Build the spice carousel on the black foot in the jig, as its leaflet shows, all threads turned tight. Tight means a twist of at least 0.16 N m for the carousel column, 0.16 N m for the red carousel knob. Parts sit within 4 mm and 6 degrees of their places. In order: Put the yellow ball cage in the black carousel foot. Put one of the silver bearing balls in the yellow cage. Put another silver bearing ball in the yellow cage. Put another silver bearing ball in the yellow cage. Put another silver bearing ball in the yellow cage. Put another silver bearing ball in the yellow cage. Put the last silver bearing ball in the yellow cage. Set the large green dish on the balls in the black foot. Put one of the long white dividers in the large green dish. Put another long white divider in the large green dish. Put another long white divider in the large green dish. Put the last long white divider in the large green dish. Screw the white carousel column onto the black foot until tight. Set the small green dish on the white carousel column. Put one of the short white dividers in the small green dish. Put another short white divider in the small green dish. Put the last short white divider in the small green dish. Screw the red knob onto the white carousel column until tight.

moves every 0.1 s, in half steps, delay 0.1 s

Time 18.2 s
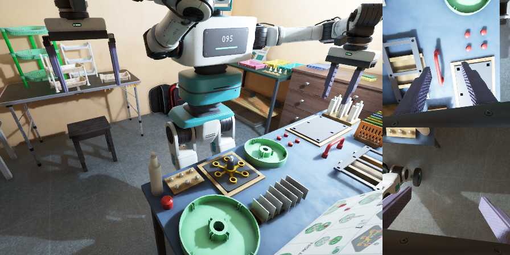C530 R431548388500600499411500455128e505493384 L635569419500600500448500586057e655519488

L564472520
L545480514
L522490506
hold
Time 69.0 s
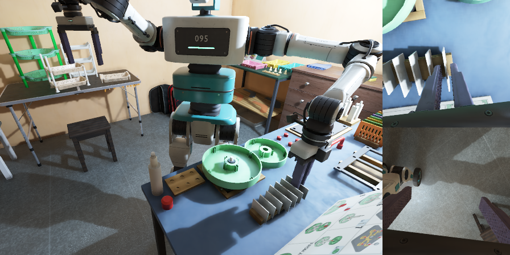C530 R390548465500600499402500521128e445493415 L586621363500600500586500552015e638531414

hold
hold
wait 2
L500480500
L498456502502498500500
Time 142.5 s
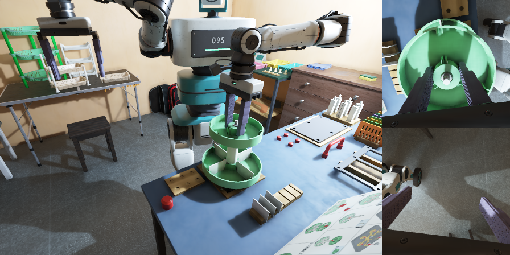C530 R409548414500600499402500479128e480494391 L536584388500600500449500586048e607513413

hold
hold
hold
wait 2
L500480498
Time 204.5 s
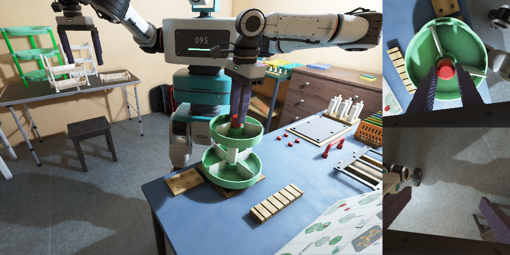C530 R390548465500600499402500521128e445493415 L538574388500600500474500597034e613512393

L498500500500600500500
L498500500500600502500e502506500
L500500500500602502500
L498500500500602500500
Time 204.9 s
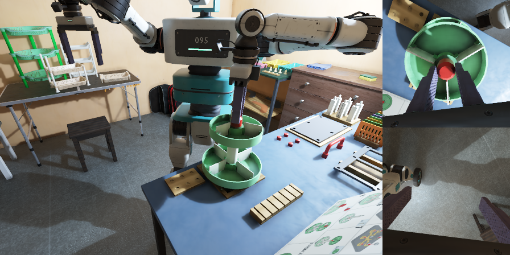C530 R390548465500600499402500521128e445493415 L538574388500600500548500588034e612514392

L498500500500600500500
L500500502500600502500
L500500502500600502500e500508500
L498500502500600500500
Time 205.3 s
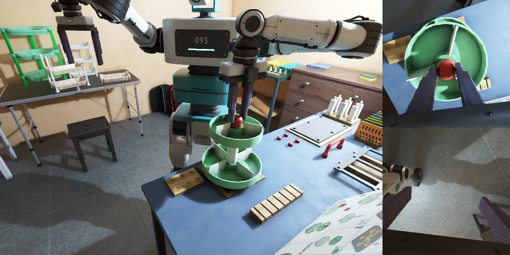C530 R390548465500600499402500521128e445493415 L538574388500600500596500529034e612517392

L498500502500600500500
L500500502500590500500
L500500502500578500500e502502500
L500500502500568500500
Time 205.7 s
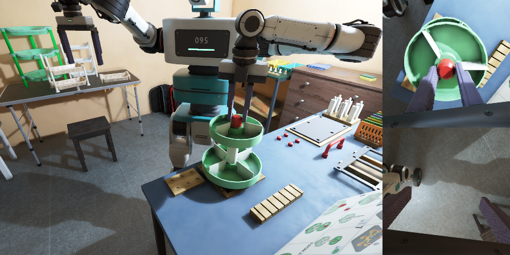C530 R390548465500600499402500521128e445493415 L538574388500600500591500458034e612519391

L500500502500560500500
L500500500500552500500
L498500498500550500500
L498500500500546500500
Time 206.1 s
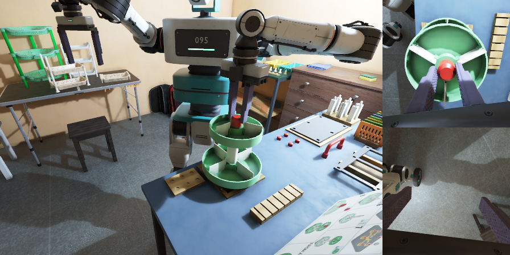C530 R390548465500600499402500521128e445493415 L538574389500600500564500423035e612519391

L500500500500542500500
L500500500500538500500
L498500500500532500500
L498500500500528500500
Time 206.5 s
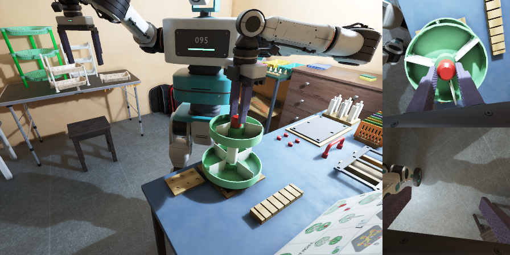C530 R390548465500600499402500521128e445493415 L538574388500600500539500408035e612521391

L498500500500524500500
hold
hold
L500500500500504500517
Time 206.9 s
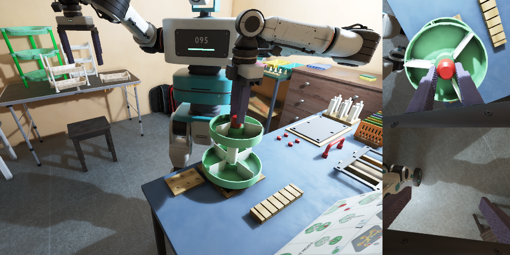C530 R390548465500600499402500521128e445493415 L538574388500600500526500404035e611521391

hold
hold
hold
hold
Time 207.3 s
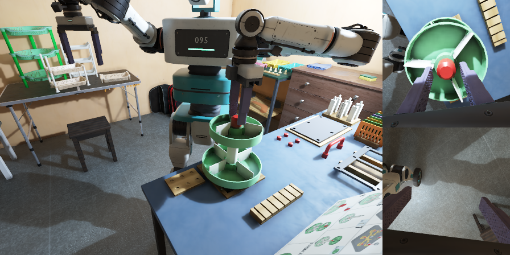C530 R390548465500600499402500521128e445493415 L538574388500600500525500403052e611521391

hold
L500480500
L502456504e500474502
L510438521e505464507
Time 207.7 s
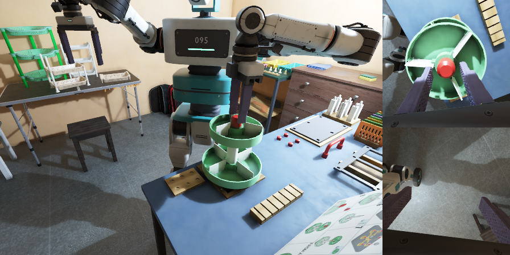C530 R390548465500600499402500521128e445493415 L538571388500600500525500403052e611520391

L519432536e513464511
L522448540
L520472538
L512488521
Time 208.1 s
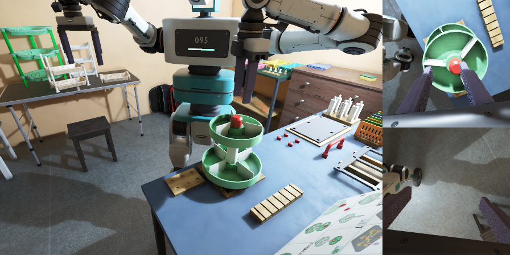C530 R390548465500600499402500521128e445493415 L542559396500600499525499403052e613513393

L503496506
hold
hold
hold
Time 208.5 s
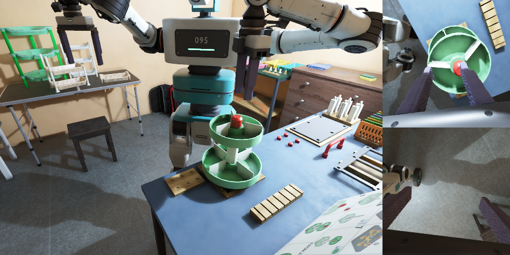C530 R390548465500600499402500521128e445493415 L543558398500600500525500403052e614512394

hold
hold
hold
hold
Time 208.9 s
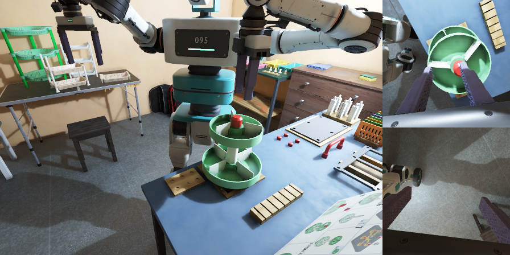C530 R390548465500600499402500521128e445493415 L543558398500600500525500403052e614512394

hold
hold
hold
hold
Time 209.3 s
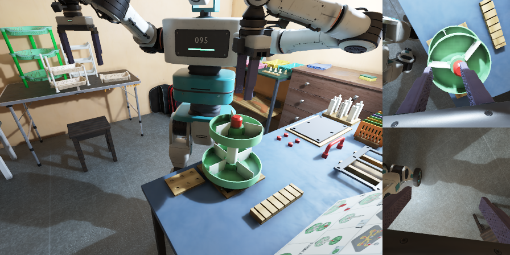C530 R390548465500600499402500521128e445493415 L543558398500600500525500403052e614512394

done
